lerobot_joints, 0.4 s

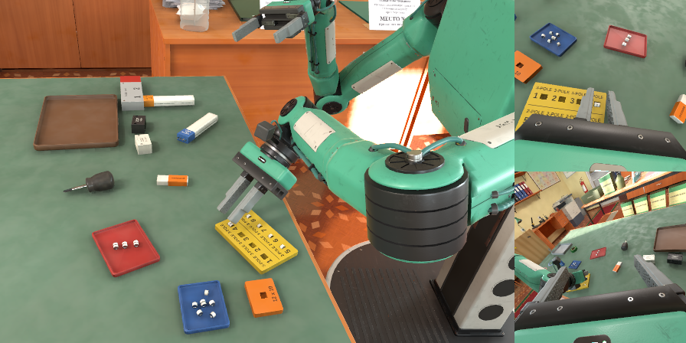R joints 32 23 -13 135 -129 76 22, 547 -104 264, 66 70 -28, 64 -72 -28, 110. L joints 86 34 -106 116 -142 101 122, 592 193 41, 60 43 -68, 58 -81 0, 22. Torso joints 472. Camera 633 820 568, -11 -82 -57, -99 6 10
{"right_j1.pos": 32.0, "right_j2.pos": 23.1, "right_j3.pos": -12.9, "right_j4.pos": 134.5, "right_j5.pos": -128.9, "right_j6.pos": 75.8, "right_j7.pos": 21.7, "right_grip.pos": 100, "left_j1.pos": 86.1, "left_j2.pos": 33.8, "left_j3.pos": -106.3, "left_j4.pos": 116.5, "left_j5.pos": -141.9, "left_j6.pos": 100.7, "left_j7.pos": 121.7, "left_grip.pos": 20, "t1.pos": 471.9}

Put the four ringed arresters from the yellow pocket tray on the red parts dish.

{"right_j1.pos": 31.9, "right_j2.pos": 23.1, "right_j3.pos": -12.9, "right_j4.pos": 134.5, "right_j5.pos": -128.9, "right_j6.pos": 75.8, "right_j7.pos": 21.7, "right_grip.pos": 100, "left_j1.pos": 86.8, "left_j2.pos": 33.2, "left_j3.pos": -107.9, "left_j4.pos": 116.8, "left_j5.pos": -141.3, "left_j6.pos": 100.4, "left_j7.pos": 123.2, "left_grip.pos": 20, "t1.pos": 472.7}
